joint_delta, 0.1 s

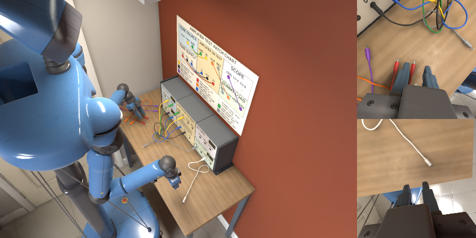R joints 13 -23 132 2 -101 -12, 314 -259 152, 14 0 -99, 0 -100 0, 26. L joints 38 -5 102 30 -97 -90, 398 325 91, 28 -41 -87, -82 -57 0, 30. Torso joints 827. Base. Camera 22 -781 1318, 35 57 -74, 85 -52 0

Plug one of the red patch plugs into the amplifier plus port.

R501499500500500499500 L502508453503526465500 B500500500
